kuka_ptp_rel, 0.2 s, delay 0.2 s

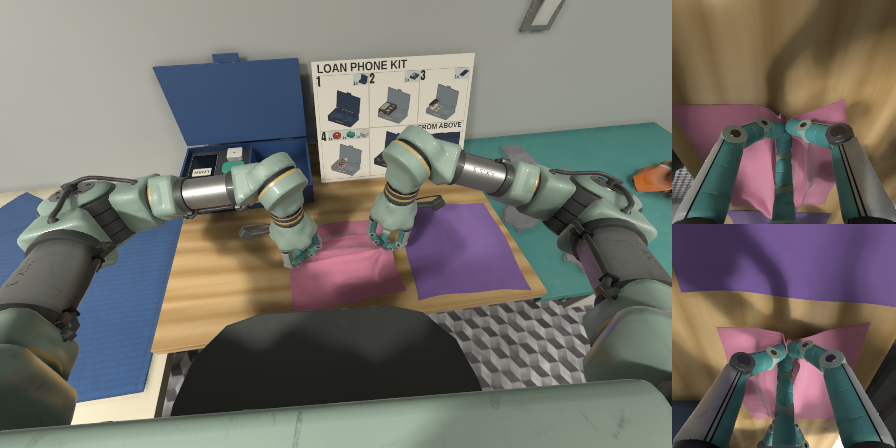R joints 67 36 -73 117 -146 121 61, 424 -137 37, -1 5 -100, -90 43 3, 0, tips 0 -4 147, 10 7 147, -4 4 148. L joints 71 25 -84 115 -144 113 86, 409 53 14, 1 -5 -100, 82 57 -3, 0, tips 0 11 143, 6 -4 141, -4 -2 140. Torso joints 381. Base. Head -4 53. Camera 99 -6 547, 60 -4 -80, -7 -100 0

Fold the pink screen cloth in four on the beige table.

R: GRIP(53.1)
L: PTP_REL {A1 0.05, A2 0.07, A3 0.03, A4 -0.05, A5 0.07, A6 -0.02, A7 -0.11}
L: GRIP(29.4)
